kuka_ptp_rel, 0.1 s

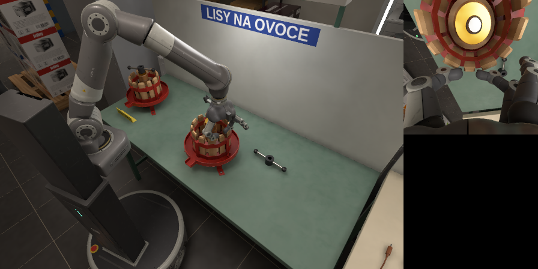R joints 42 24 -22 106 -6 59 -51, 318 -458 204, 0 -3 -100, 84 -54 2, 26, tips 0 -28 157, 30 109 168, 0 21 158, -30 110 169. Torso joints 725. Base. Camera -355 -732 926, 62 34 -70, 42 -91 -7

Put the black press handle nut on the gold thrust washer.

GRIP(28.7)
SET_thumb({thumb_x 0.0, thumb_y 0.9, thumb_z 1.5})
SET_index({index_x 0.0, index_y 5.3, index_z -3.2})
SET_middle({middle_x 0.0, middle_y 1.4, middle_z 0.5})
SET_ring({ring_x 0.0, ring_y 4.4, ring_z -2.6})
